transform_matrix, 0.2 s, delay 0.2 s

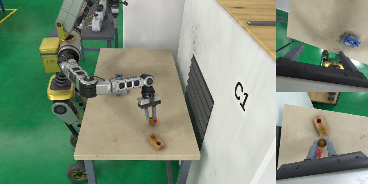R 471 -503 971, 9 -33 -94, -97 -26 -1, 27. L 350 250 1206, 0 0 -100, 0 -100 0, 110. Base. Camera 244 -1372 1820, 14 78 -60, 99 -16 2
right matrix: 0.241 -0.966 0.094 0.471 -0.907 -0.258 -0.333 -0.503 0.346 -0.005 -0.938 0.971; gripper: 0.027
left matrix: 1.000 0.001 0.000 0.350 0.001 -1.000 0.000 0.250 0.000 0.000 -1.000 1.206; gripper: 0.110
base: 0.000 0.000 0.000

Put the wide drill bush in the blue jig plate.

right matrix: 0.241 -0.967 0.089 0.442 -0.909 -0.256 -0.329 -0.405 0.340 -0.002 -0.940 0.978; gripper: 0.017
left matrix: 1.000 0.001 0.001 0.350 0.001 -1.000 -0.001 0.250 0.001 0.001 -1.000 1.206
